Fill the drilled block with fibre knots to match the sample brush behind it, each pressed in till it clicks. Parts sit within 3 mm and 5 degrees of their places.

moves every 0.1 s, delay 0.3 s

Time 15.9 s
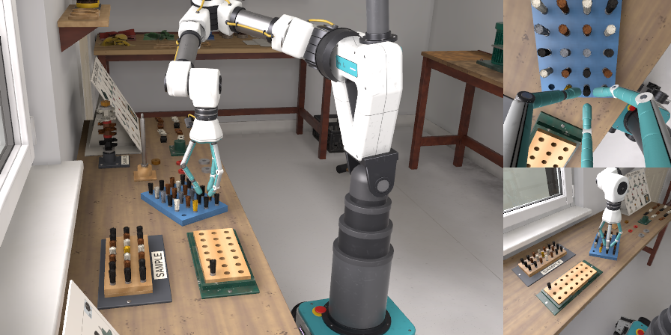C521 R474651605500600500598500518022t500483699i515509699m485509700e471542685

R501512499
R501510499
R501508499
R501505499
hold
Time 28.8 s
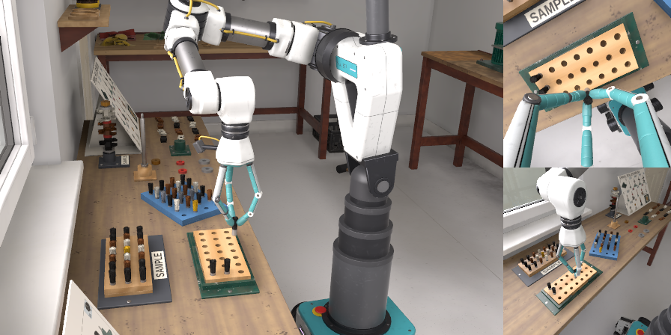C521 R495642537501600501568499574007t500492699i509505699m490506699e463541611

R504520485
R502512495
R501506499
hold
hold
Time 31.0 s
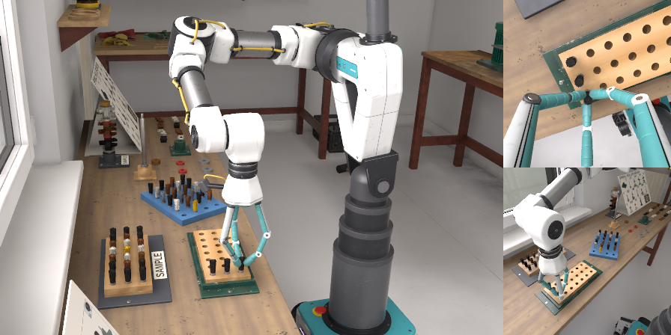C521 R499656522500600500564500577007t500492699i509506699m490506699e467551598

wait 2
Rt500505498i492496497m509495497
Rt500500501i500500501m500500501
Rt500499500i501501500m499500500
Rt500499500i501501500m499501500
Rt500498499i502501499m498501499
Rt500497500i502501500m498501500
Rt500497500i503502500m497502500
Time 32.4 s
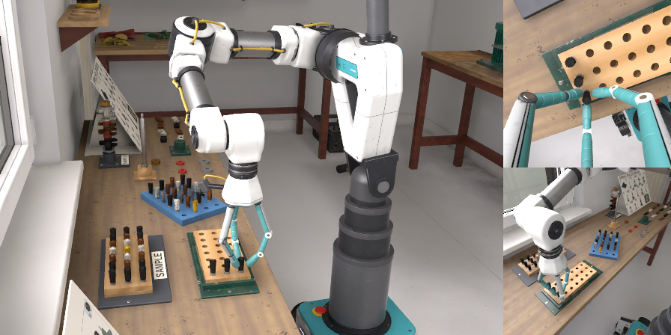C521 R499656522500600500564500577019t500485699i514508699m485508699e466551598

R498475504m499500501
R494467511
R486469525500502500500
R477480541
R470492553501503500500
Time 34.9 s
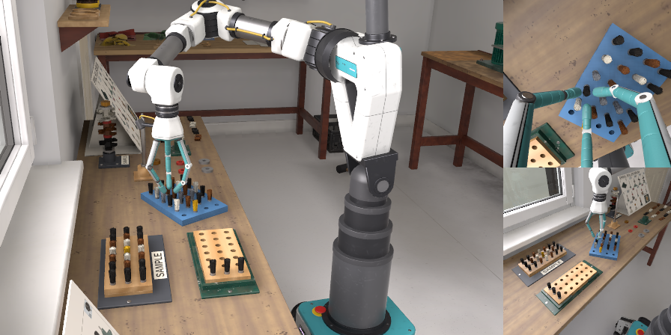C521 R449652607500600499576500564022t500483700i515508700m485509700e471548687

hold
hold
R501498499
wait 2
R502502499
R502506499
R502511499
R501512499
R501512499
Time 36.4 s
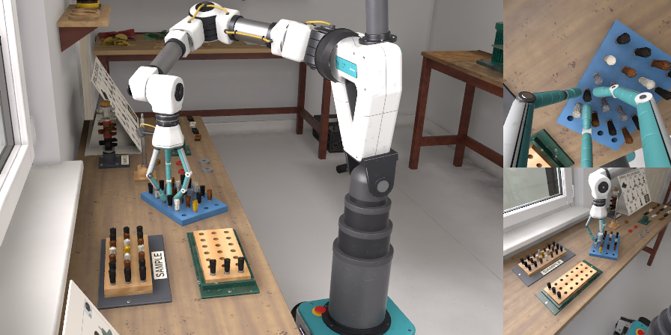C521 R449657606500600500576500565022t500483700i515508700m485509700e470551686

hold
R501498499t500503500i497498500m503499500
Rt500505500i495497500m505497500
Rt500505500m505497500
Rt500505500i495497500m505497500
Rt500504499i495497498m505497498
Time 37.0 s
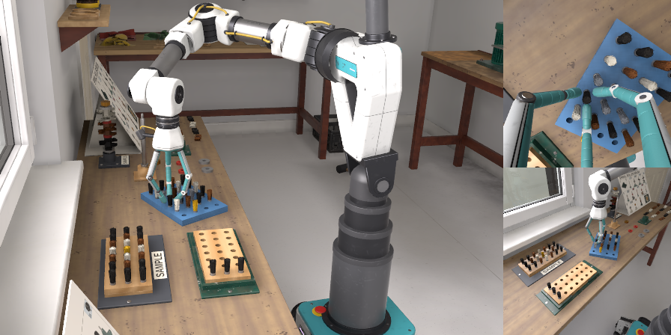C521 R449658606500600500576500564019t500484700i514508700m486508700e470551686

Rt500508496i489494495m511494495
Rt500513494i483491492m517490492
Rt500513495i483491493
R501498499m517490493
R501491499i484491493e501494501
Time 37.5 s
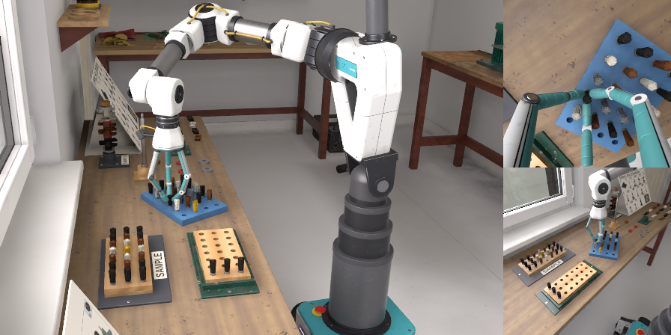C521 R449658606500600500576500564009t500489699i509505699m490505699e470551686

R501481499t500511496
R502466497
R504456492501499500500
R511458477501498500500
R518468459
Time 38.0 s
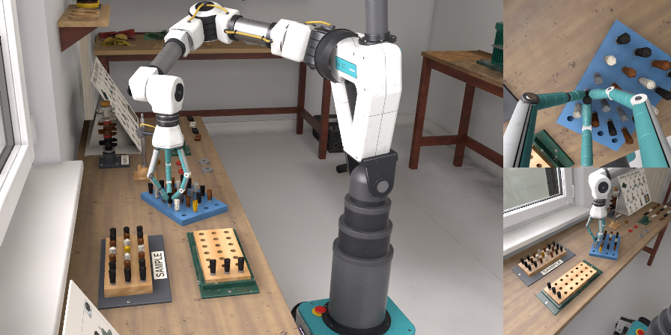C521 R449654606500600499576500564008t500490698i509505699m490505699e470548687

R523483445500497500500e482487457
R525492439
R527497438500497499500
R527499438
R526500438500497500500e486498441
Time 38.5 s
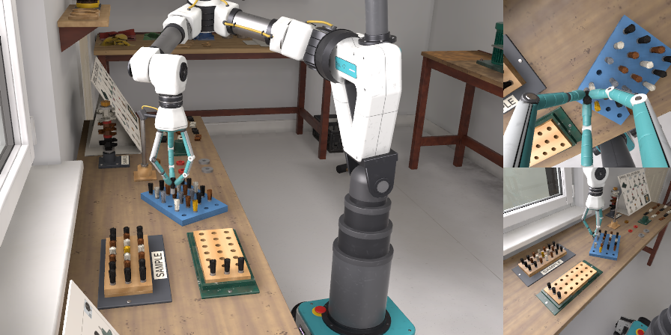C521 R454641592500600500575500567008t500490698i509505699m490505699e465541674

R527499438
R527498438499497501500
R527499438
R526500438499497500500
R526499438
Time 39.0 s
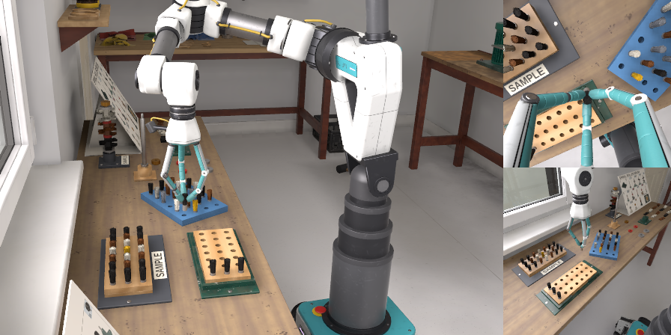C521 R465641566500600501572499569008t500490698i509505699m490505699e460540647

R526502438500498500500e505506440
R526505440500498500500e508508441
R523514448500497500500e509512447
R518520459
R511524475
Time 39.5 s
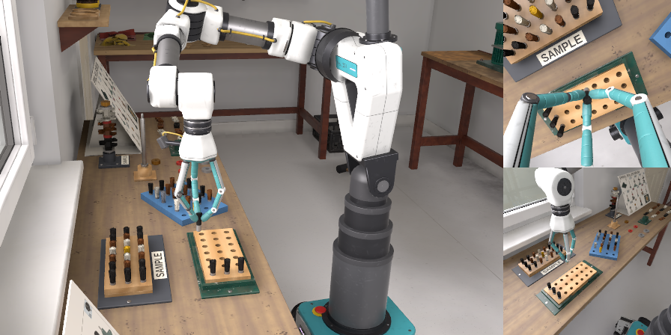C521 R476641540500600501570499572008t500490698i509505699m490505699e461542620

R505521488t500511497i483492493m518490492
R502513496
hold
hold
hold
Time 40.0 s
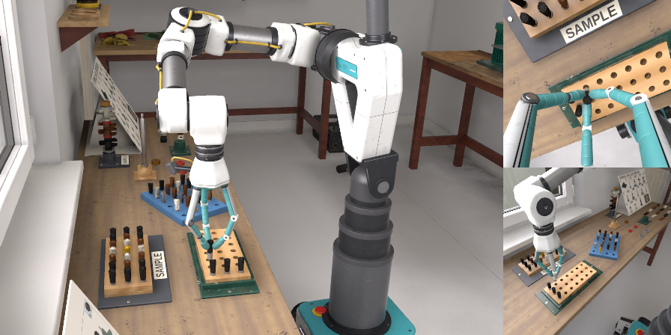C521 R482650526501600501568499573008t500490698i509505699m490505699e463548608

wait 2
R501502500
R501505500
R502509500
R502511499
R502511499
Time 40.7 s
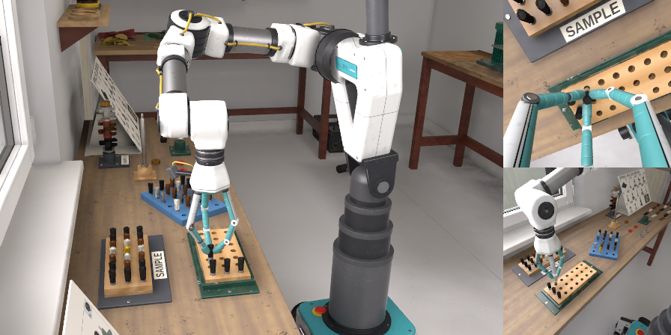C521 R482651526500600500568499573008t500490699i509505699m490505699e463548608

R501509499
hold
hold
hold
Rt500508497i487494495m514493494
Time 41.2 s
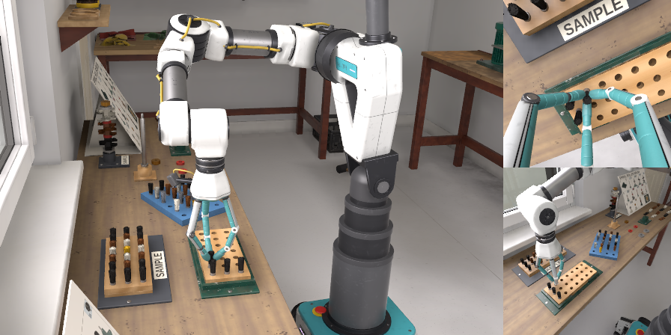C521 R482656526501600500568499573008t500490699i509505699m490505699e463551607

Rt500503499i496498498m505498498
Rt500499500i501500500m499500500
Rt500499500i501501500m499500500
Rt500498500i501501500m498500500
Rt500498500i502501500m498501500
Rt500496500i503502500m497502500
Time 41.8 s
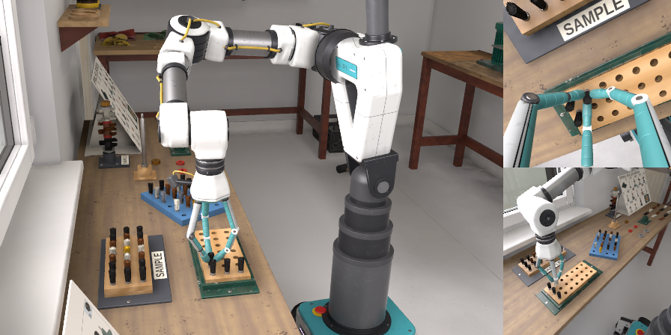C521 R482656526500600500568499573011t500488699i510506699m489506700e463551607

Ri503502500
Rt500497500i503501500
hold
R501498500
R501491500
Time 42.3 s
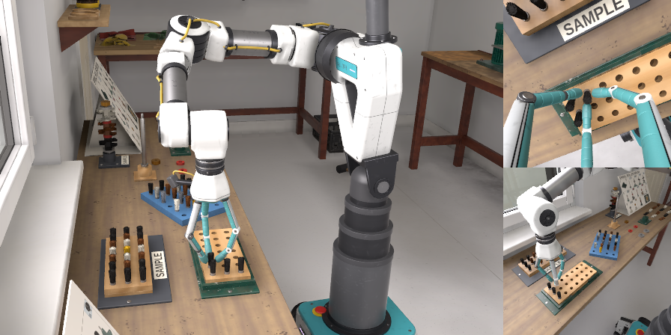C521 R482656526500600500568499573020t500484699i514508699m485508700e463551607

R501482501
R501471506500501500500
R501466514500504500500
R499472532500507500500
R497484549500511500500
R496495562500513500500e491487557
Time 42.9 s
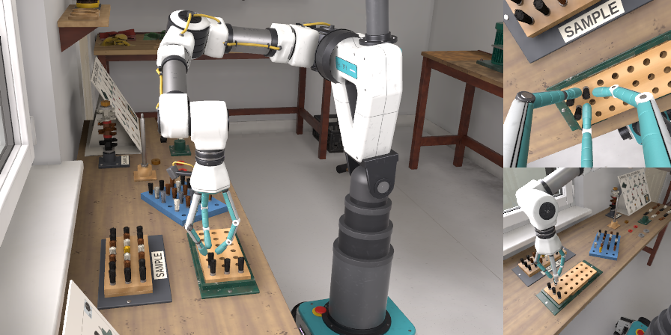C521 R482648528500600500569500572021t500483699i515508699m485508700e463546610

R496499566500514500500e493490561
R497499566501513500500e496490562
R497499566501513500500e500492561
R496499566501513500500
R496499566501514500500
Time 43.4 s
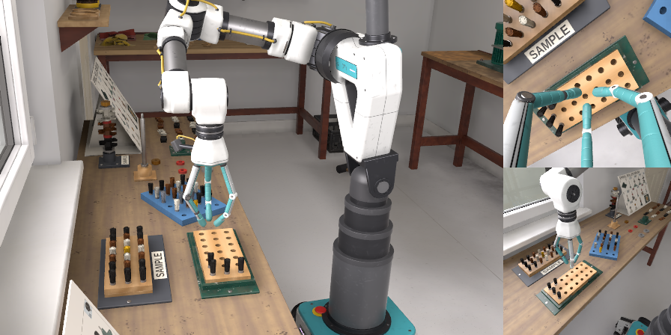C521 R480644552500600499581501559021t500483699i515508699m485508700e459540633

R497499565501514500500
R496500565501514500500
R496500565501514500500e519502570
R496499566501514500500e525503571
R497500565501513500500e530504572
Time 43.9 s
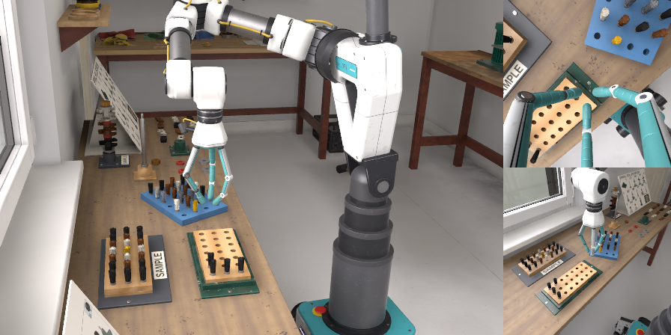C521 R478644581500600499591501541021t500483699i515508699m485508700e462538662

R497501563501513500500e534509569
R499508557501512499500e533517561
R497513547501511500500e530527553
R498517531501508500500
R500516517501505500500
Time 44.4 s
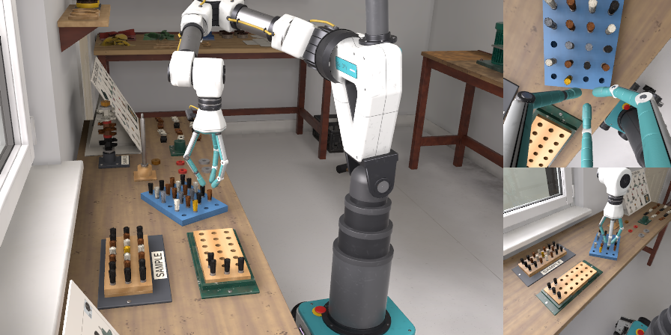C521 R476645609500600499597500522021t500483699i515508699m485508700e475541692

R500511505
hold
R501501499
hold
hold
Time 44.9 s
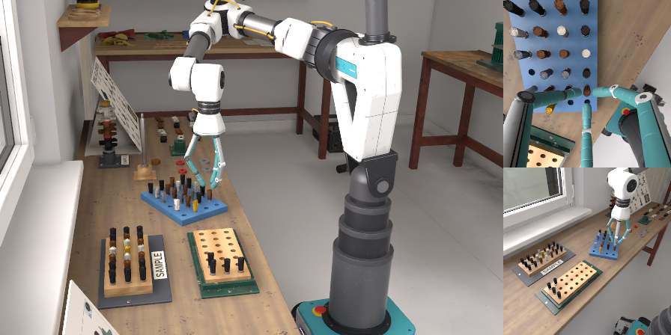C521 R475651617500600500599500515021t500483699i515508699m485508700e479548700

R501503499
R501507500
R501511500
R501513500
R501512499
R501511499
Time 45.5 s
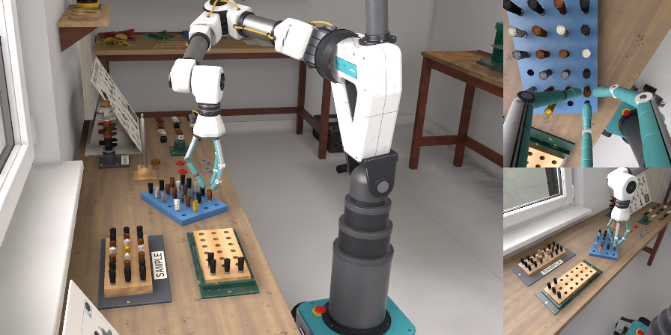C521 R475653617500600500599500515021t500483699i515508699m485508700e479549699

hold
R501503500
hold
hold
hold
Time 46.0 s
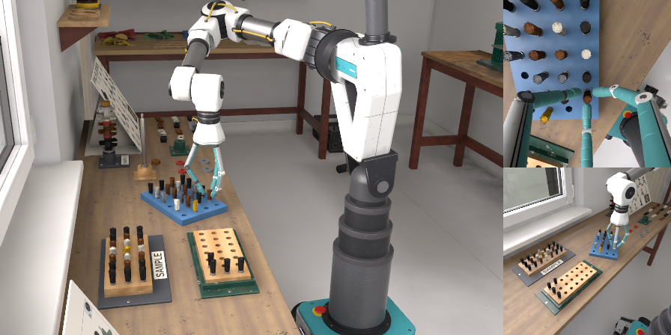C521 R475658617500600500599500515021t500483699i515508699m485508700e478550699

Rt500501500i498499500m503499500
Rt500504500i496498500m505498500
Rm505497500
Rt500504500i496498500m504497500
Rt500504500i496498500m503498500
Rm501500499
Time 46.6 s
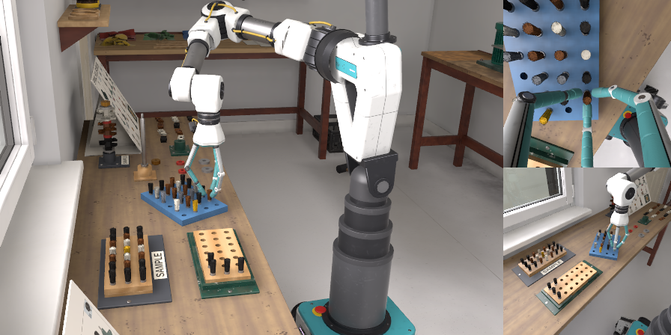C521 R475658617500600500599500515013t500487699i512507699m490506700e478551699

Rt500503499i495497498m507496497
Rt500508497i488493495m513492494
R501497499m513492495
R501490499t500508497
R501480498
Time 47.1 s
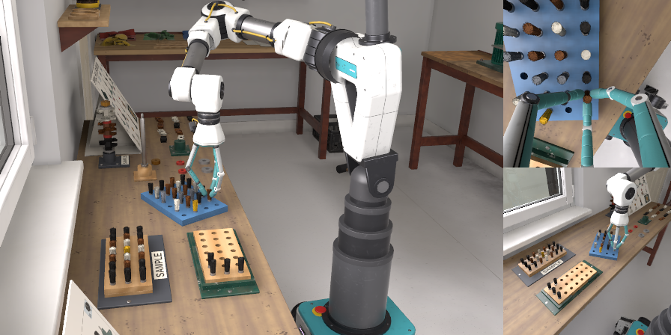C521 R475658617500600500599500515009t500488699i510506699m491505699e478551699

R502467494500498500500t500508497i488493495
R504458486500495500500e501480496
R506462469500491500500t500509497i487492494m512493495
R509473451500489500500
R511487438500488500500m513492495
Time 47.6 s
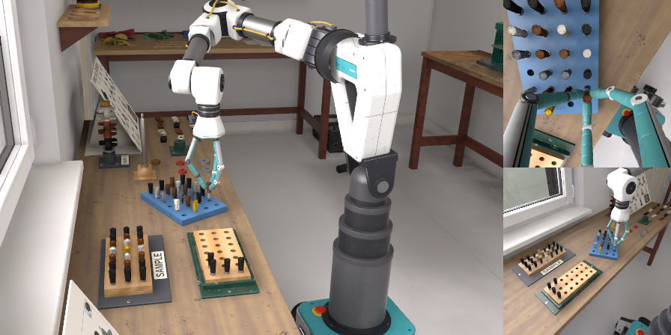C521 R475649616500600500599500517008t500489699i510506699m492505699e479547699

R512495433500488500500e465492432
R512498433500488500500t500510496i487492494e470492429
R512499433500488500500i486491494m514492494
R512498433499488500500
R512499433499488500500
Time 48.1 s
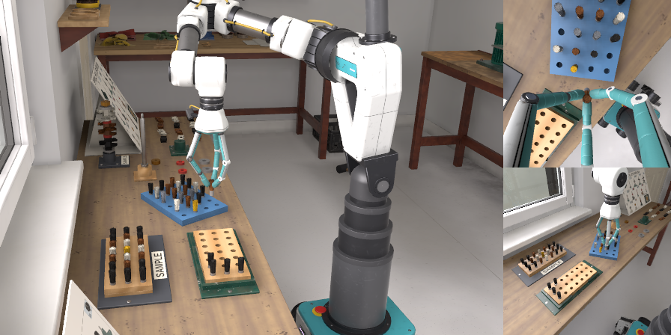C521 R479642592500600501594500533008t500489699i509505699m492505699e466540674

R512499433499487500500t500511496i485491493m515492494
R512499433499487501500e494504434
R512499433499488500500i485490493m515491493e498505435
R512499433499488500500i484490493
R512501433499488500500
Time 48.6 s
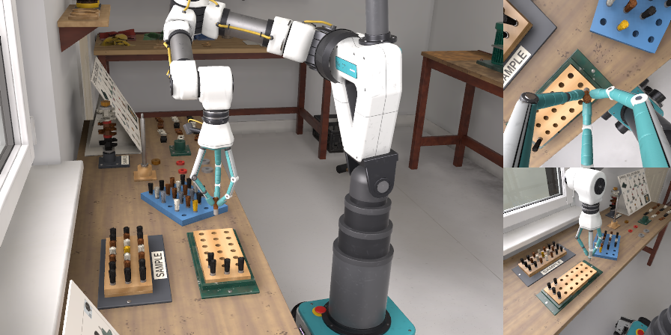C521 R483642563500600501586499550008t500489698i509505699m492505699e459540643

R512503435499488500500
R511510443499489501500
R509516453499490501500
R506521470499493501500
R503519485
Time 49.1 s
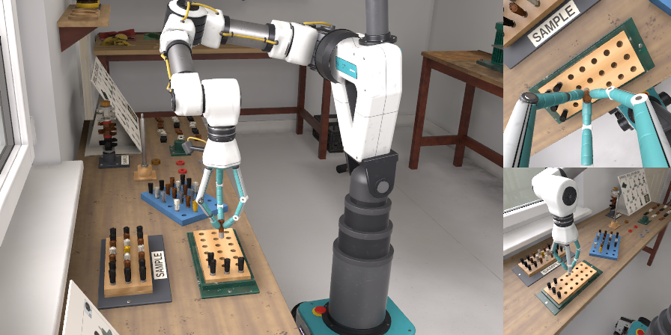C521 R488643535501600501576499565008t500489698i509505699m492504699e461544615

R501513496499498500500
hold
hold
hold
hold
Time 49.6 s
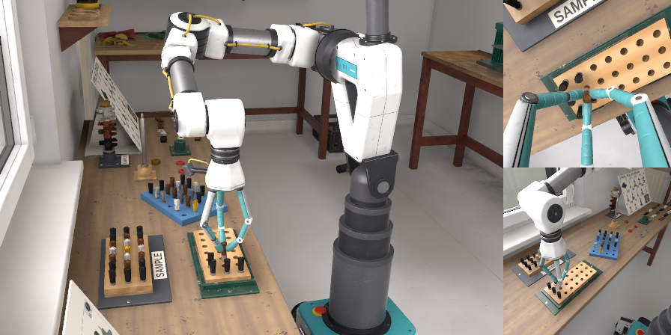C521 R489651528500600500572500570008t500489698i509505699m492504699e463550608

R501500500
R502502500
R502505500
R502507500
R501508500
R501509500
R501508500
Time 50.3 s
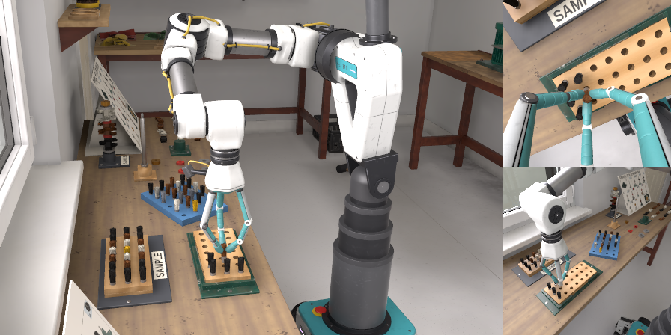C521 R490652528500600500572500570008t500489698i509505699m492504699e463551608

R501507499t500512496i484489493m515491494
R501504499
hold
hold
hold
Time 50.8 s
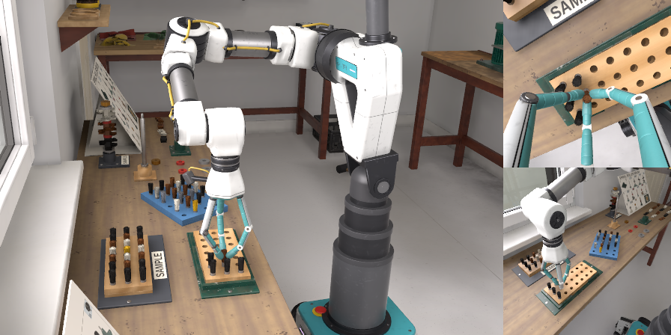C521 R490655528500600500572500570008t500489698i509505699m492504699e463553607

hold
Rt500509497i488492494m511493495
Rt500503499i496497498m504498498
Rt500499500i501500500m499500500
Rt500499500i501501500m499501500
Rt500498500i501501500m499501500
Rt500498500i502501500m498501500
Rt500497500i502501500m498501500
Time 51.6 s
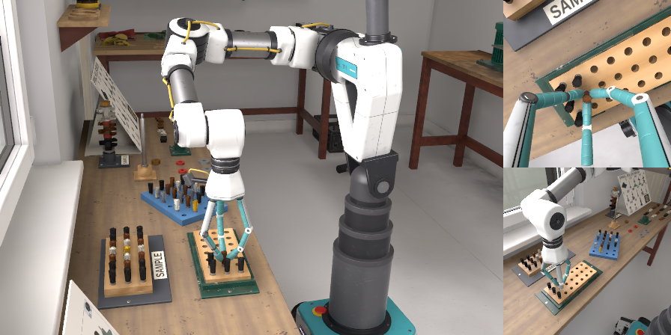C521 R490656528500600500572500570011t500487699i511506699m491505699e463553607

Rt500498500i503501500m496502500
Ri502501500m496502500
Ri502501500
R501498500t500499501
R501491500
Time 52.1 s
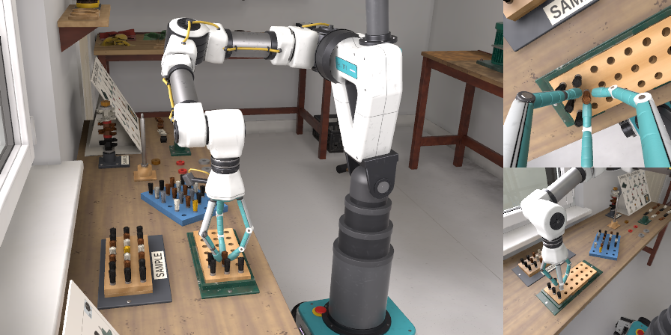C521 R490656528500600500572500570018t500484699i514508699m487508699e463553607

R500482502
R498473510500503500500e498481513
R495471523501506500500e496478524
R491478540501510500500
R487488554500512500500
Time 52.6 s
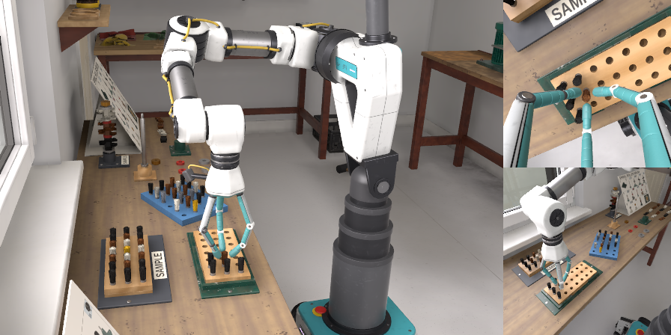C521 R489651529500600500572500569021t500483700i515508699m485508699e462550609

R485496563500513500500
R484499566500514500500
R485499567501514500500
R485499566501514500500e502494566
R484499566501514500500
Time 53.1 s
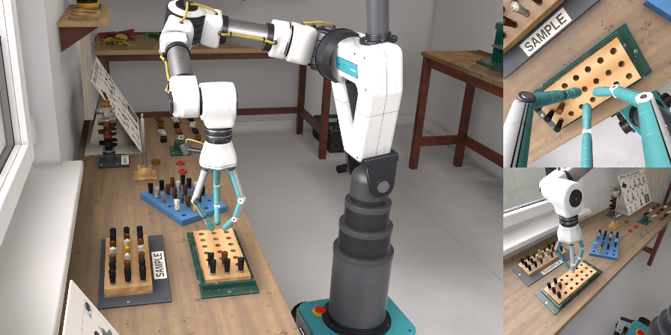C521 R483646551500600499583501556021t500483700i515508699m485508699e459543632

R484499565501514500500
R485499566501514500500
R485499565501514500500
R485500566501514500500e525502572
R485500564501513500500
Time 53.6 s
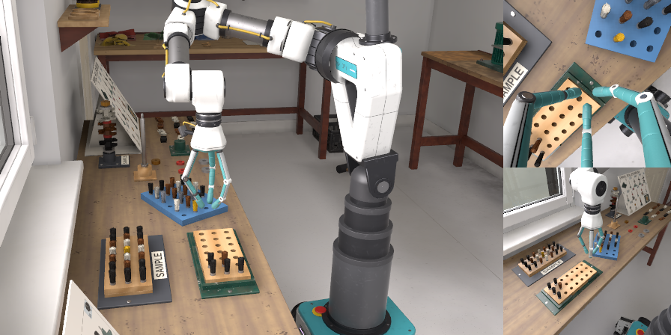C521 R476646579500600499593500538021t500483700i515508699m485508699e461542662

R486504559501512500500
R488508550501511500500
R492513535501508500500
R496514520501506500500
R499511507
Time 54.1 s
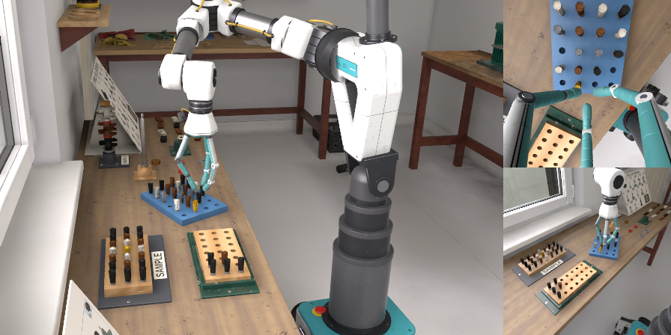C521 R469647606500600499598500519021t500483700i515508699m485508699e473544690

hold
hold
R501499499
hold
hold
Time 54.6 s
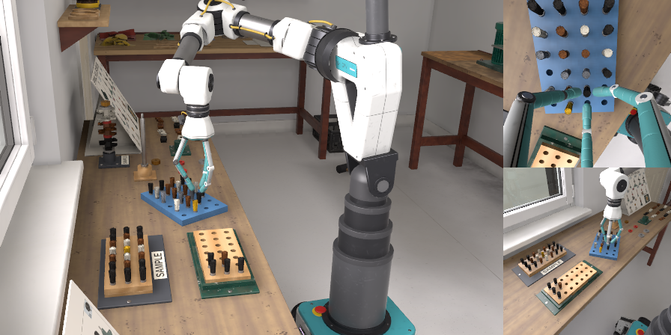C521 R468652611500600500599500514021t500483700i515508699m485508699e475547694

R501503499
R501506499
R501511499
R501513499
R501513499e498504499
R501511500
hold
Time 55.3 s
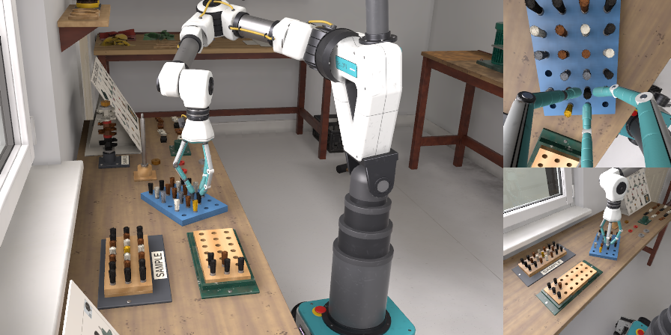C521 R468655611500600500599500514021t500483700i515508699m485508699e474548693

hold
hold
R501499499
hold
Rt500503500i498499500m502499500
Rt500505500i496498500m504498500
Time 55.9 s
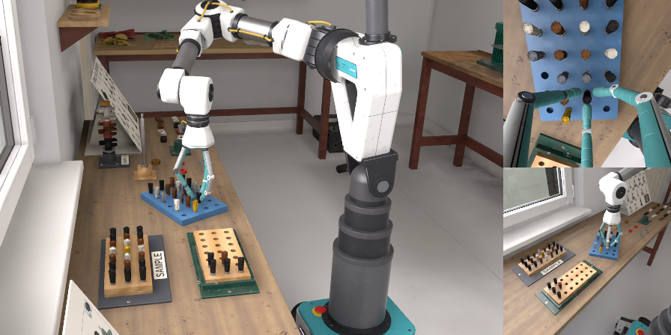C521 R468658611500600500599500514021t500483700i515508699m485508699e473549692

Rt500505500
Rt500505500i496498500m504498500
Ri496498500m504498500
Rt500503499i497499499m503498499
Rt500507497i491495496m509494496
Rt500512495i485491493m515491493
R501498500t500512495i484491493m516491493
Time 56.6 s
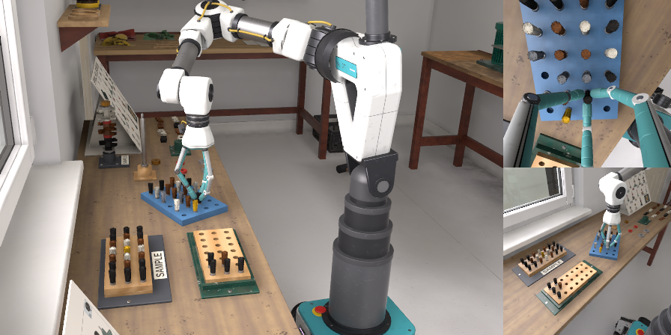C521 R468658611500600500599500514011t500489700i511506700m490506700e473549692

R501491500m516491493
R501481499
R503467495500497500500
R505459488500494500500i484492493
R511462472500491500500e492482481
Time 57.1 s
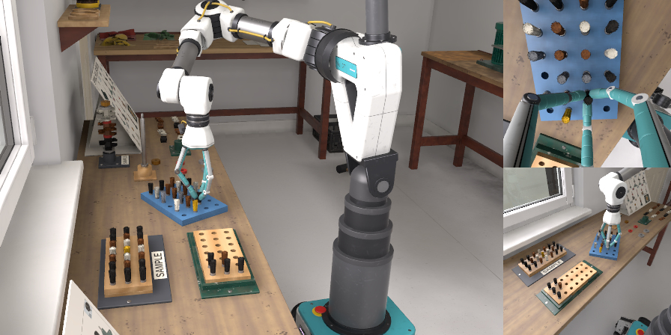C521 R468657611500600500599500514007t500491698i510505699m491506699e474548693

R516473456500489500500e481481461
R520485444501488500500
R522493439500488500500
R524497437500488500500
R524499437499488500500
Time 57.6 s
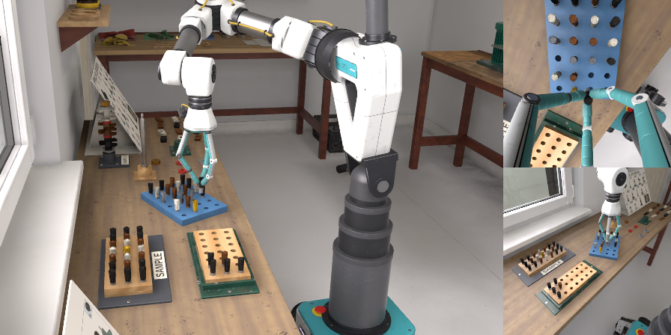C521 R471643602500600500597500525007t500491698i510505698m491506699e469540682

R523500437500488500500e483499433
R523500438499487500500e488500435
R523499438499487500500e492501436
R523499438499487500500e496502437
R523499438500488500500e499505437
